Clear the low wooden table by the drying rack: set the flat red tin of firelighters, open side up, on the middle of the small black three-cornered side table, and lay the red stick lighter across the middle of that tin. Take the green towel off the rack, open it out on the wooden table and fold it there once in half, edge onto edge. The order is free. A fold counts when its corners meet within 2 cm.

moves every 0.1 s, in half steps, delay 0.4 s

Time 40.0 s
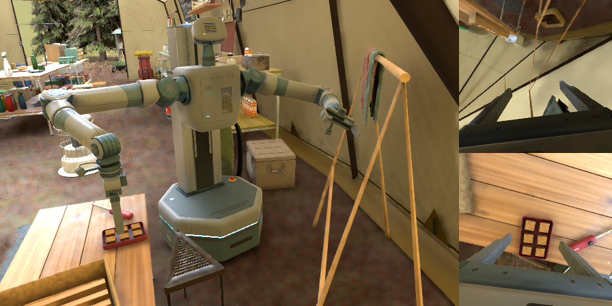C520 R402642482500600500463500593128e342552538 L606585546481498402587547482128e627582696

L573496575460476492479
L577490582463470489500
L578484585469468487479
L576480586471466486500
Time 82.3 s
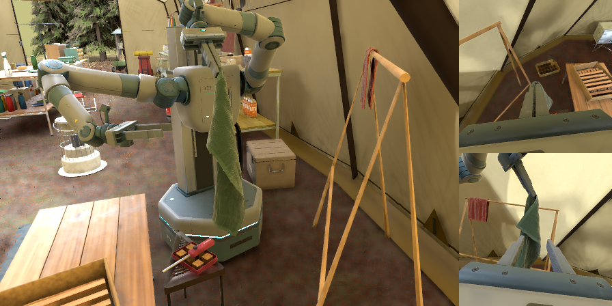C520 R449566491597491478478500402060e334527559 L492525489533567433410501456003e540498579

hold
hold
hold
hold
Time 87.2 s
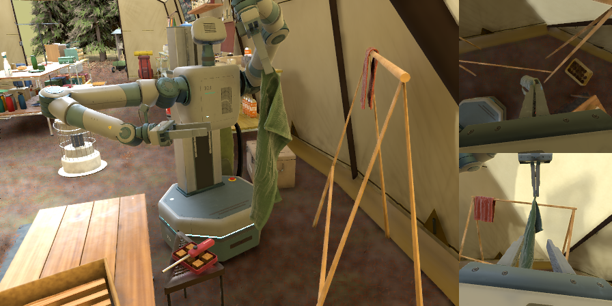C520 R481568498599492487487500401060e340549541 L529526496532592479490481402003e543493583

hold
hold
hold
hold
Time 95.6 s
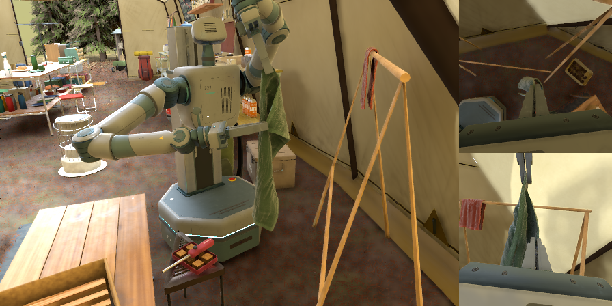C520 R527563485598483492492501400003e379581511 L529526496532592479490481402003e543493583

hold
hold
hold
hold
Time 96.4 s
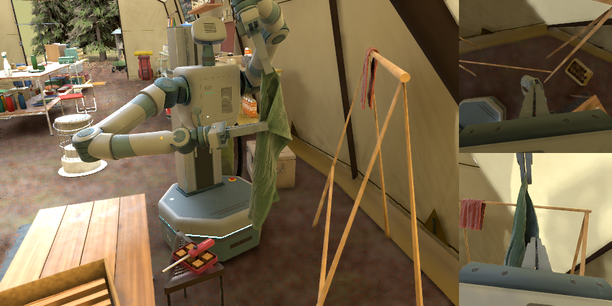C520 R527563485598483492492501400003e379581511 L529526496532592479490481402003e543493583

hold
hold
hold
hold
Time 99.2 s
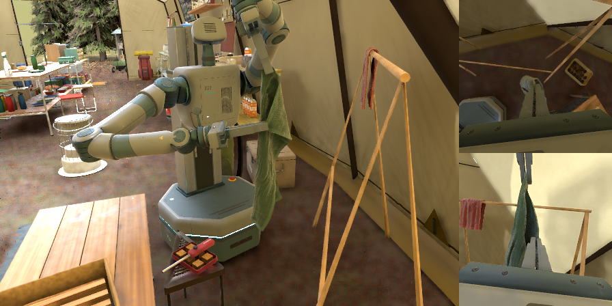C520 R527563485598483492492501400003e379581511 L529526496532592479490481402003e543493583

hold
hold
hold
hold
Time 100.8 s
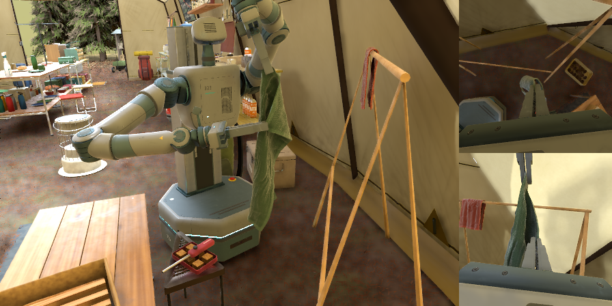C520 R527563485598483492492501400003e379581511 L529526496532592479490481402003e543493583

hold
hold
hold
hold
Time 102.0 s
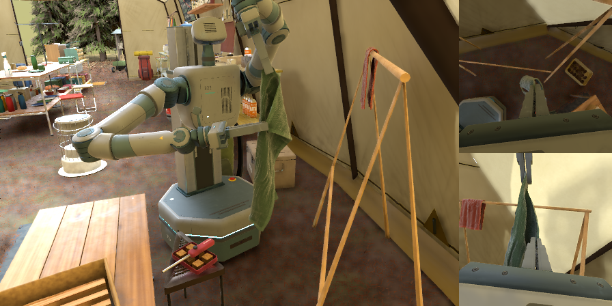C520 R527563485598483492492501400003e379581511 L529526496532592479490481402003e543493583

hold
hold
hold
hold
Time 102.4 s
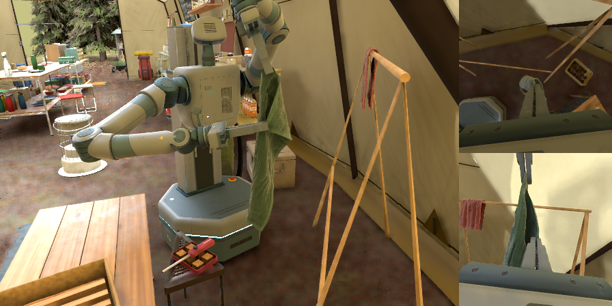C520 R527563485598483492492501400003e379581511 L529526496532592479490481402003e543493583

hold
hold
hold
hold
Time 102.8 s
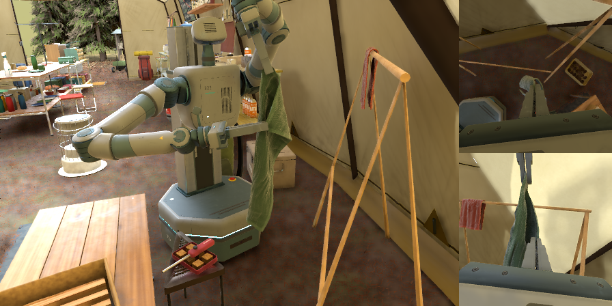C520 R527563485598483492492501400003e379581511 L529526496532592479490481402003e543493583

hold
hold
hold
hold
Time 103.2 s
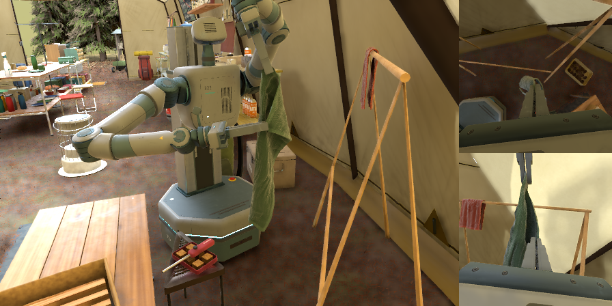C520 R527563485598483492492501400003e379581511 L529526496532592479490481402003e543493583

hold
hold
hold
R492494499499500502500 L496498501498504499500
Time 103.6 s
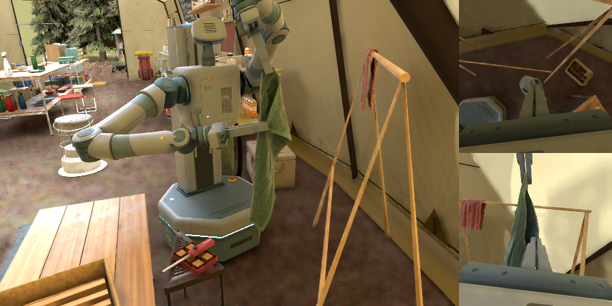C520 R527563485598483492492501400003e379581511 L529526496532592479490481402003e543493583

R483488494501500504500 L491498497496510501500
R472484488499500508500 L485498495494516500500
R467478484499500510500 L484498492494520500500
R460476480500500511500 L479500488492522499500
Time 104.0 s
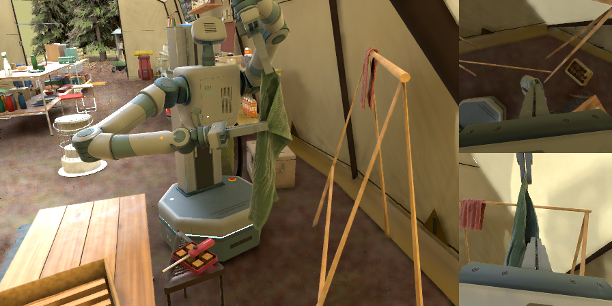C520 R527563485598483492492501400003e379581511 L529526496532592478490481402003e543493583

R455474476500500511500 L475500487490526499500
R448470473502500513500 L472500484488528498500
R444468472501498515500 L470498483487532500500
R439464468500498517500e464416523 L466498482487534500500
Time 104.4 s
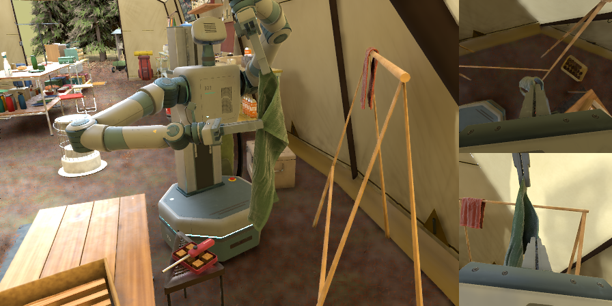C520 R522561483599487492492500400003e375573511 L527526494530591472481478404003e545492583

R435464467500498517500e465434526 L464498481487538500500
R432462463500500517500e467452527 L462500480486540497500
R429460462502500518500e469458527 L459500479484542498500
R427460460502500520500 L457500478484542498500
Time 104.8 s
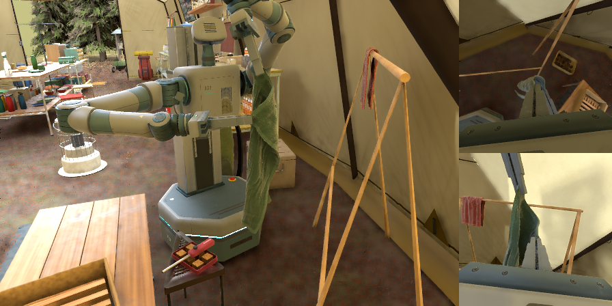C520 R513556478600495493493500400003e368557513 L521527491526589461464472411003e549492584

R425458459501498522500 L457498478484542498500
R425458459501498522500 L455498478484542498500
R425458461502500520500 L457498478484544498500
R425458461502500520500 L457498478484544498500
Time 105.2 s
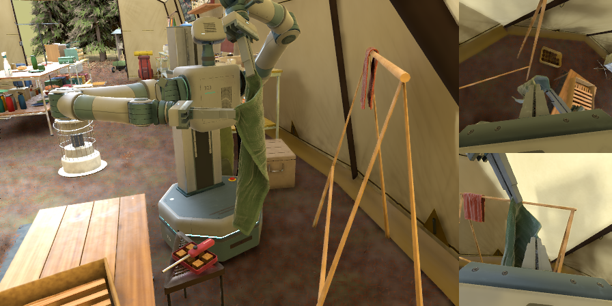C520 R501550471600505493493500400003e361547519 L515527487516584449444465425003e554493585

R425458461502500520500 L454498480484544498500
R425458461502500520500 L452498479484542498500
R424458463502500518500 L452500479482542496500
R425462465502500518500 L452500479480542495500
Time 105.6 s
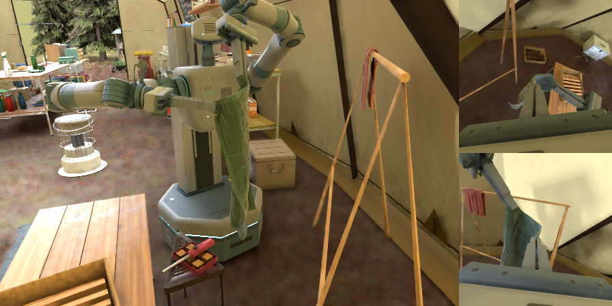C520 R487543463598517494494500400003e358542522 L507527482502579439426460446003e559496585

R425464465502502520500e512468496 L450502478478540496500
R425466467502502520500e511466498 L449502478478540496500
R427468468502504520500e511470500 L447504477476538496500
R426474470502504518500e511474500 L445504476474538495500
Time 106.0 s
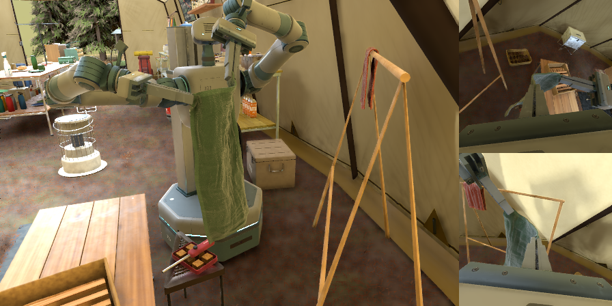C520 R473536456596528495494501400003e357538523 L498527478487573433414458471003e563501583

R425478472500506517500e512472496 L443508476472536494500
R426480474501506515500 L443508476470534496500
R428480475501508515500 L443508476468534495500
R428484477503508516500 L441508475468532495500
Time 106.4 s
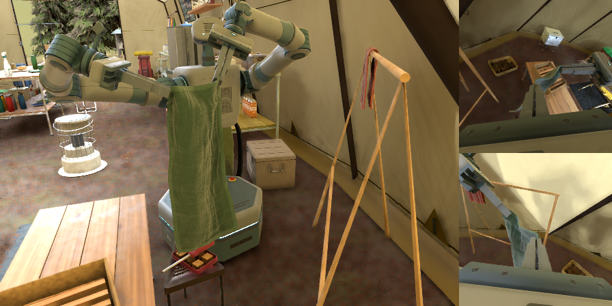C520 R460530449592539494492502400003e358533523 L489528473472564428409458498003e565508580

R429488479503508516500 L442510473466530494500
R431490480501510515500 L440510472464530494500
R430492482501510515500 L441512475464528494500
R432492482501510515500 L443510476465528496500
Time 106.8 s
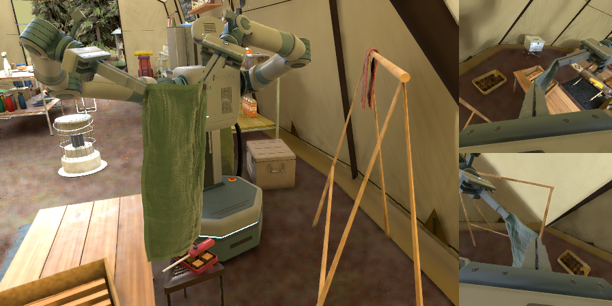C520 R447527444587548491489502401003e360529523 L479530468459552425410464524003e566516577

R436494484501510515500 L442510478465526496500
R440494485502510513500 L448510480468524495500
R445492487502510513500e513476500 L452508481470522496500
R451492489500508511500e513476498 L457506485474520495500
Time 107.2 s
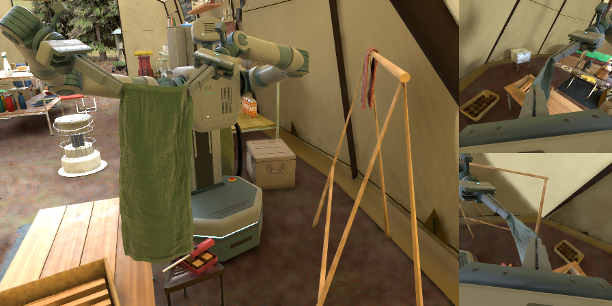C520 R434526440582556487483502401003e361526523 L468533463447538424415475547003e564525573

R455494489500506511500e516478497 L462506487478518496500
R461496490501506509500 L468506489480516497500
R467496492500506506500 L474504491482514498500
R472496494500506506500 L479504495485512499500
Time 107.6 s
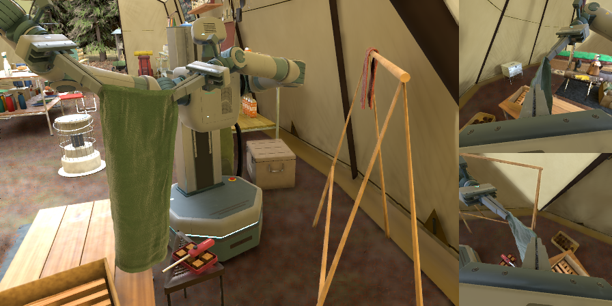C520 R423526437577562483477501403003e362523523 L459535459437526427423487562003e559534569

R478494496 L482500496488508498500
R485494499 L490500499492506499500
L497500503
hold
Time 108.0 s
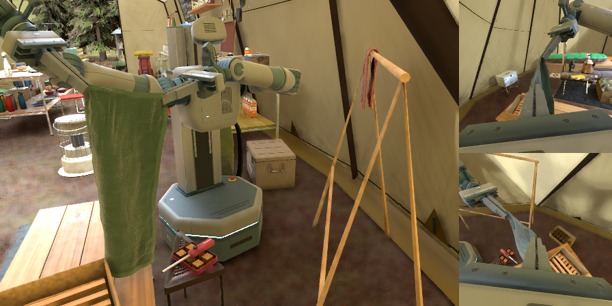C520 R417525435573566481474501403003e364520523 L453536456430518431429497571003e554541566

hold
hold
hold
hold
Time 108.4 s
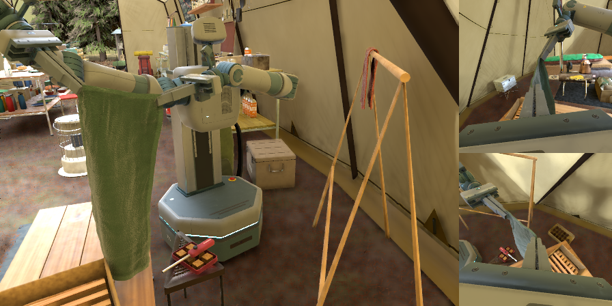C520 R414525434572567480473500404003e364519523 L450537455428516433432500573003e551546565

hold
hold
hold
hold
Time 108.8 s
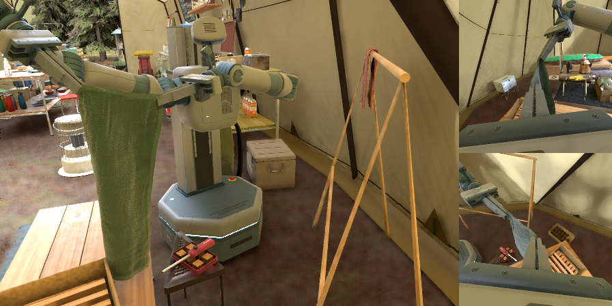C520 R414525434572567480473500404003e364519523 L450537455428515433432500573003e551546565

hold
hold
hold
hold
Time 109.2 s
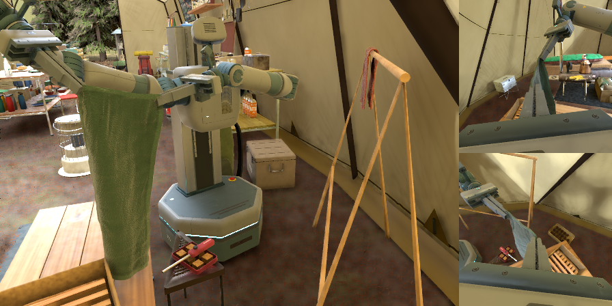C520 R414525434572567480473500404003e365519523 L450537455428515433432500573003e551546565

hold
hold
hold
hold
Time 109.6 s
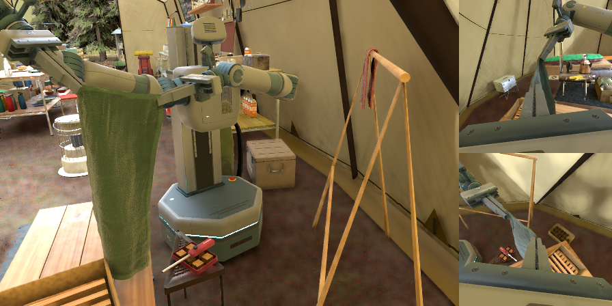C520 R414525434572567480473500404003e365519523 L450537455428515433432500573003e551546565

hold
hold
hold
hold
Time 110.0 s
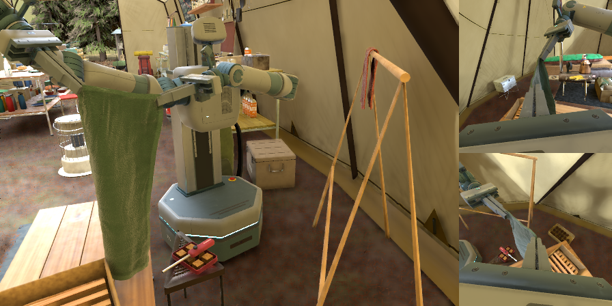C520 R414525434572567480473500404003e365519523 L450537455428515433432500573003e551546565

hold
hold
hold
hold
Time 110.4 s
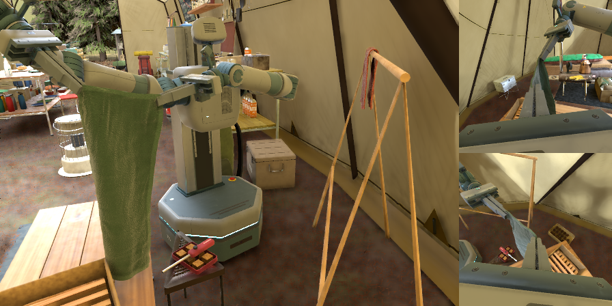C520 R414525434572567480473500404003e365519523 L450537455428515433432500573003e551546565

hold
hold
hold
hold
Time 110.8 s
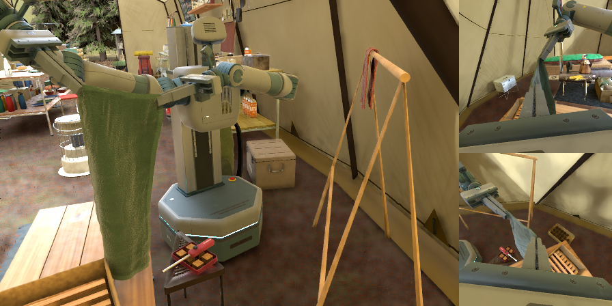C520 R414525434572567480473500404003e365519523 L450537455428515433432500573003e551546565

hold
hold
hold
hold
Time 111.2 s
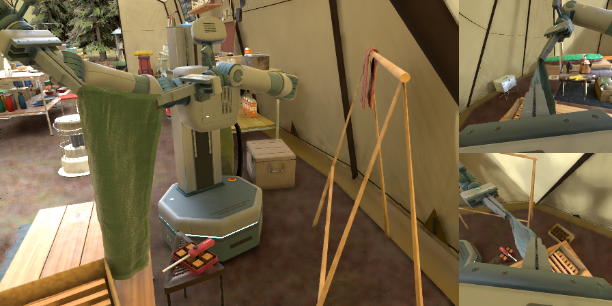C520 R414525434572567480473500404003e365519523 L450537455428515433432500573003e551546565

hold
R493494513 L498496512
R486494523 L492496523
R477494534 L486496533
R475494542 L482496538
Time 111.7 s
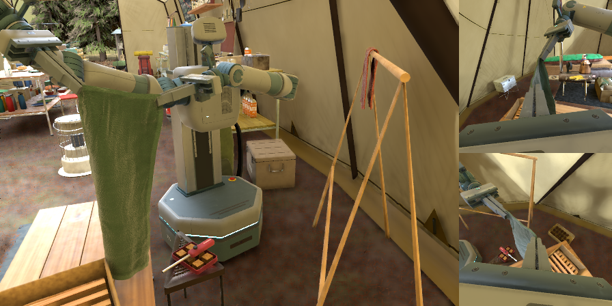C520 R414525434572567480473500404003e365519523 L450537455428515433432500573003e551546565

R470494543 L480496538
R468494537 L478496533e501478503
R470496519 L478498515500502500500e486488497
R473498497 L480500497500504500500e471502492
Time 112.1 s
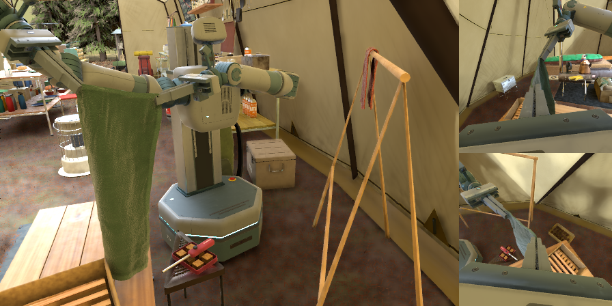C520 R412525437572567480473500404003e361520525 L449536457428515432432500573003e553544566

R481500481 L484502484503504499500
R486500478 L488502481503504499500
R493498485499502502500 L496500488500502500500
hold
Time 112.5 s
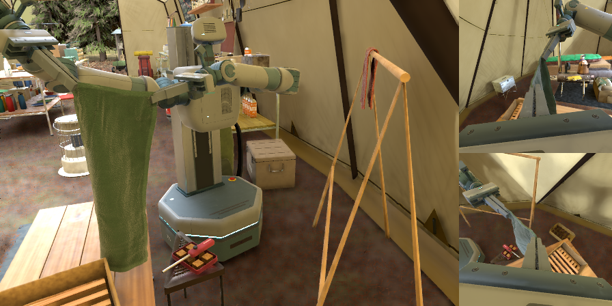C520 R407524443572567480473500404003e356524528 L444536462428515433432501573003e553541566

L503498503
hold
hold
hold
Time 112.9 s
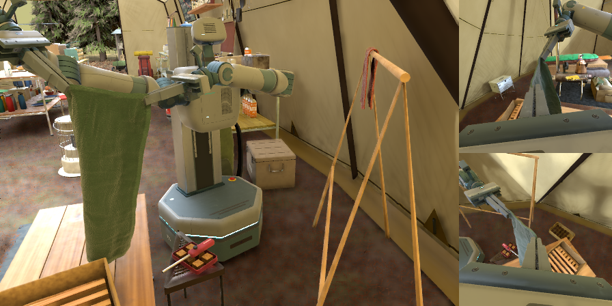C520 R404525439572567481473501404003e359522526 L441537458426516435434500575003e547543565

hold
hold
hold
hold
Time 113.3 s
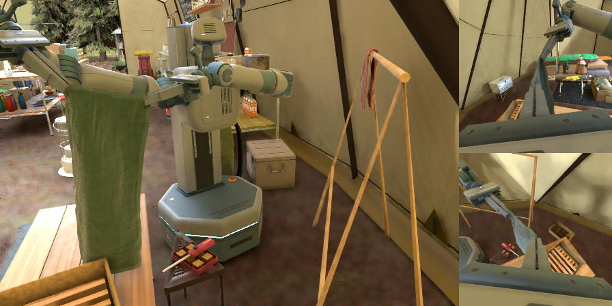C520 R404525439571567480473500404003e360522526 L441537458426515435434500575003e547544565

hold
hold
hold
hold
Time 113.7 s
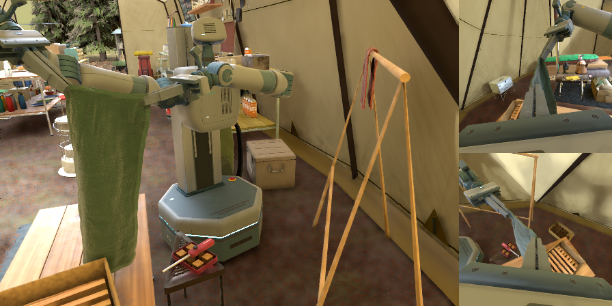C520 R404525439571567480473500404003e360522526 L441537458426515435434500575003e547543565

hold
hold
hold
hold
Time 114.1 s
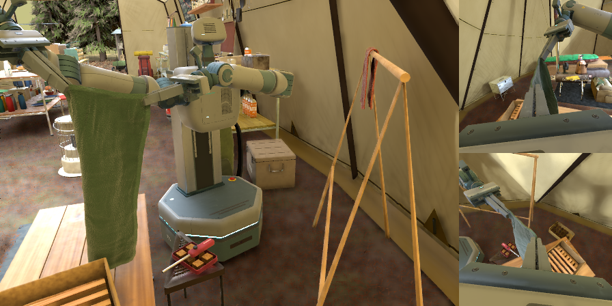C520 R404525439571567480473500404003e360522526 L441537458426515435434500575003e547543565

hold
hold
hold
hold
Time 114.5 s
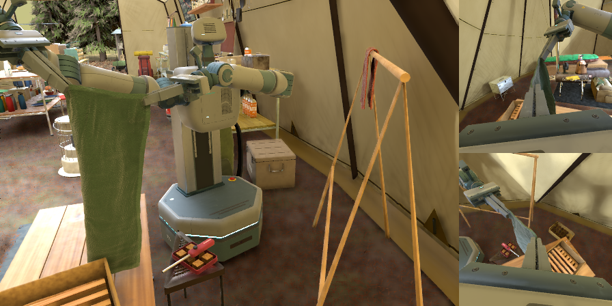C520 R404525439571567480473500404003e360522526 L441537458426515435434500575003e547543565

hold
hold
hold
hold
